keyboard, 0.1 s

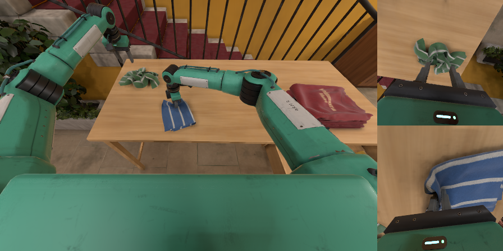R -77 581 516, 1 100 -3, 30 -3 -95, 8. L -343 393 677, 0 98 21, -100 0 0, 50. Base. Head 0 57. Camera 1416, 0 84 54, 100 0 0

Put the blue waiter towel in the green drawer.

R> r6 s1
